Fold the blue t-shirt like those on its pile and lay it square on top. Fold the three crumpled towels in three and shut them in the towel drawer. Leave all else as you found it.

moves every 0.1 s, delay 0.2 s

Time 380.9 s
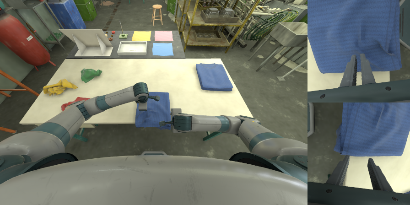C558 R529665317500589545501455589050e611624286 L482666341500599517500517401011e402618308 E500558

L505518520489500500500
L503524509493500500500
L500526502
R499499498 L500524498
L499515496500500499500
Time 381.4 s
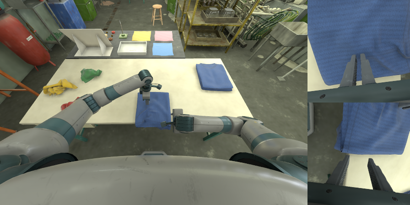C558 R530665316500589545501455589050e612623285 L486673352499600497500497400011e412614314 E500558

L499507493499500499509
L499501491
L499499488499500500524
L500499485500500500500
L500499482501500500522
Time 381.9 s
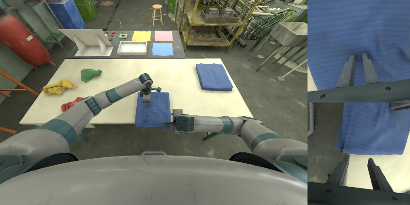C558 R530665316500589545501455589050e612623285 L486679351500600495499495400020e412617312 E500558

L500499481502500500500
L500499481502500500526
L499499481502500500500
L499499482501500500522
L499499485
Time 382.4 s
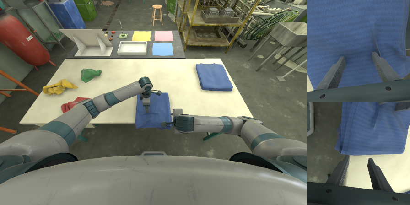C558 R530665316500589545501455589050e612623285 L486679344500600497499497400085e410619309 E500558

L500499488500500500515
L500500492
L500500495500500500504
hold
hold
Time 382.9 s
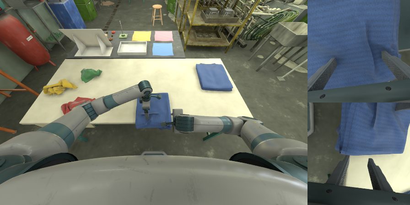C558 R530665316500589545501455589050e612623285 L486679339500600498500498400122e408621307 E500558

hold
hold
hold
R499499498 L500498498
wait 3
L501497497505500500500
L503494494509500500500
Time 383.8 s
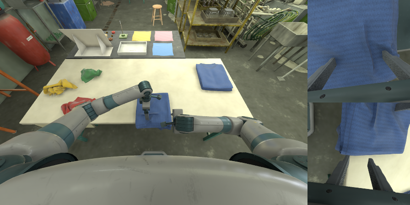C558 R530665316500589545501455589050e612623285 L486679338500600498500498400126e408621307 E500558

L505493486511500500500
L507493478510500500500
L506496472507500500500
R500499499 L505498469504500500500
L502498470503500500500
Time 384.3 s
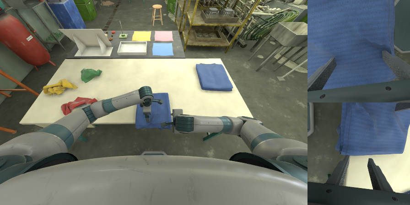C558 R530665316500589545501455589050e612623285 L488677333500600510500510400126e407623305 E500558

L500497472504500500490
L495491476509500501500
L490483480514500501474
L478474483518500500500
L466471484519500500467
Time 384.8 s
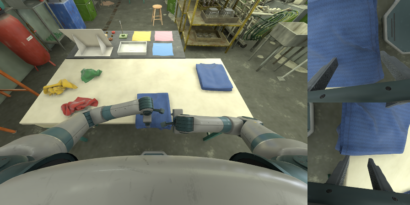C558 R530665316500589545501455589050e612623285 L488675322500598519500519402102e406627300 E500558

L450476487518500500500
L443483491516500500500
L455491495
L475496497505500501500
hold
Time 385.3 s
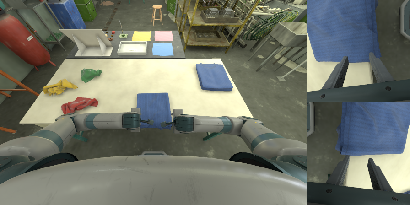C558 R530665316500589545501455589050e612623285 L471666317501590543500543410056e391625293 E500558

hold
hold
hold
R496499494503500500503 L501499495503500500500
R493499489506500500506 L502499490506500500503
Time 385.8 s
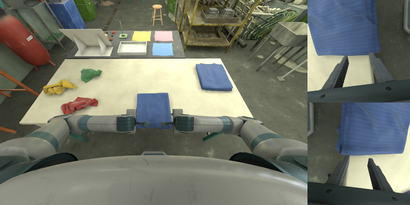C558 R530665316500589545501455589050e612623285 L467666317500589545500545411056e384623290 E500558

R489500482510500500500 L504500483510500500500
R487501479514500499510 L505500479513500500500
R486502476516500500500 L506501476516500500500
R488503475518500500507 L506502475518500500507
R492505475519500500500e491522468 L505504475519500500500e507521470
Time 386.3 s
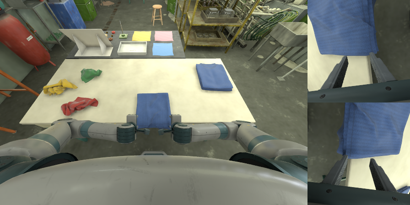C558 R526666311500583556500444583060e609628282 L468666312500583555500555417059e386627287 E500558

R496508476520500500506e497521459 L504507476520500500506e503522461
R499510478520500500500e503519451 L502510477520500500500e498521453
R500512479520500500507e506517447 L501512478520500500507e495519448
R500514481520500500500e507513448 L499514481520500500500e493515448
R500515483520500500505e506510450 L499516484520501500505e493512451
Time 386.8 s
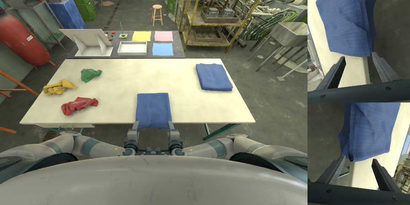C558 R524669302501565576501424565080e605637268 L470669302500565576500576435080e389636273 E500558

R500516487520499500500e505508454 L499517487520501500500e495509454
R500517489520499500505e503506459 L500517490520501500506e498508457
R501519491519499500500e498506469 L500518491520500500500e501508460
R500520492519500500504 L500519492519501500504e505507465
R500519494517499500500 L500519493517501500500e507507474
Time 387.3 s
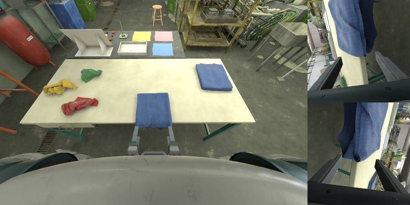C558 R524676296501540592500408540090e607642248 L470676297500540592500592460090e387641253 E500558

R499518495516499500500 L500518495515501500500e510506485
R500515497512499500500 L500515497513501500500
R500511498510500500500 L500512498510500500500
R500507499 L500507499
R500503499502500500503 L500503499502500500500
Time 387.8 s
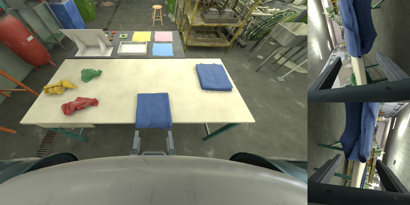C558 R524684294500517599500401517094e603645242 L470684295501517599500599483094e390644242 E500558

hold
R500500500500500500500
hold
hold
R500499499
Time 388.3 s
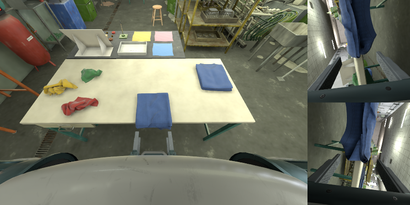C558 R524685294500514599500401514097e601645241 L470685295501514599500599486094e391645242 E500558

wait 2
R501502500502500500511 L500503501503500500513
R501506502505500500529 L500506502506500500532
R502508506509500500500 L500508506509500500500
R502508510511500500500e490505498 L500508510510500500500
R502506518509500500500e493503497 L500506518508500500500
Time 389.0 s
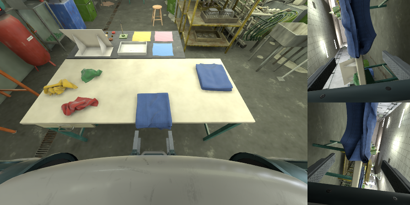C558 R524686295500510599500401510126e601646241 L469686295501510600500600490126e392645242 E500558

R501504525e497502501 L500504526505500500500
R500502533502500500500e499500510 L500501533503500500500
R500500537501500500500e499499518 L500501537
R500500538 L500499538
R500500537 L500500537
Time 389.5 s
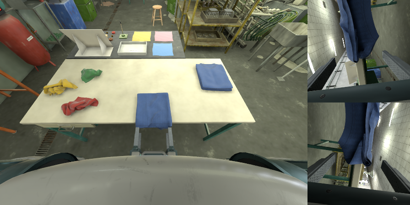C558 R525688305501500600500400500126e598647242 L470688305501500600500600500126e396647246 E500558

R500499536 L500499536
R500499535 L499499535e501496521
R500499533 L499499533e502496520
R500499530 L500499529e502497518
R500499524 L500499523
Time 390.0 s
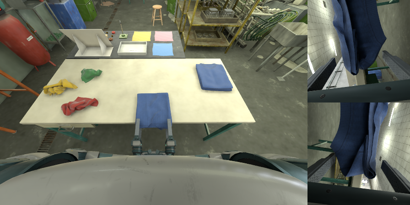C558 R525689320501500600500400500126e597646250 L470689321501500600500600500126e396646254 E500558

R500499517 L500499518
R500499510
hold
L500499501
L500499500
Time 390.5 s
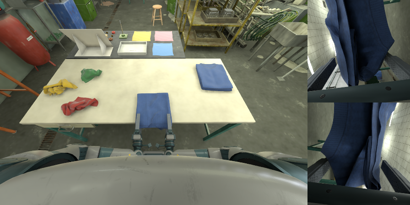C558 R525688329501500600500400500126e597645255 L470689329501500600500600500126e397644259 E500558

hold
hold
R500496498 L500496498
R500492497 L500492496
R500489492 L500489492
R500487487e505498498 L500487487
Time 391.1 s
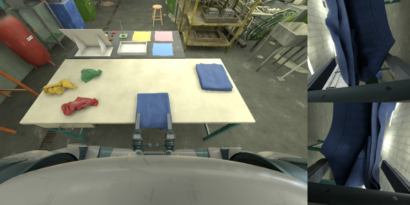C558 R525688329500500600500400500126e597645255 L470688330501500600500600500126e397644260 E500558

R500487482 L500486482
R500486479 L500486479
R500486477 L500486477
R500486476 L500486476e495500492
R500486476 L500487476
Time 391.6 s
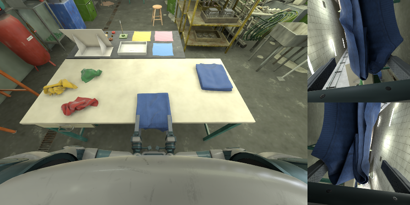C558 R525683323500501600500400501126e600644253 L470683323501500600500600500126e394644257 E500558

R500487477501500500500 L500487477
R500488482 L500488482
R500489488501500500492 L500488488501500500492
R500491494 L500491494
R500493497500500500477 L500493497500500500476
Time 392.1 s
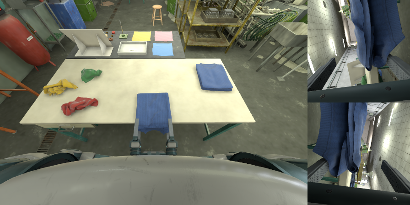C558 R525678314500500600500400500126e602644248 L470678315501500600500600500126e392644253 E500558

hold
R500499499500500500474 L500499499500500500474
R500502499 L500502499
R500503499 L500503499
L500503499
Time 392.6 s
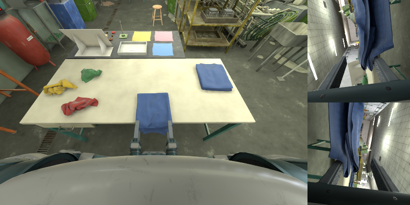C558 R525676313500500600500400500068e603644248 L470676314501500600500600500067e391643253 E500558

hold
R500500499
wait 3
R500502500 L500502500
R500505501500500500485e497501504 L500505501500499500485
R500507502 L500507502
